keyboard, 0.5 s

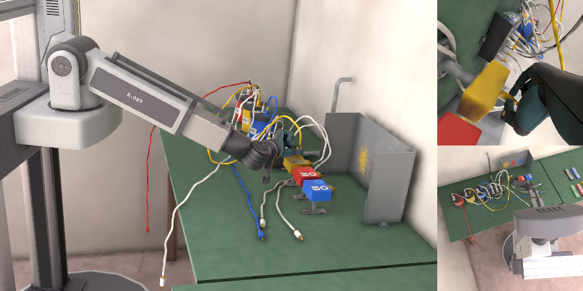R 299 597 1469, 96 11 28, -28 0 96, 0, tips 17 37 105, 19 57 104, 7 32 70, -8 29 64, -17 31 57. Base. Camera 1518, 2 38 93, 100 -5 0

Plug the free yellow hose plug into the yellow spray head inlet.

-
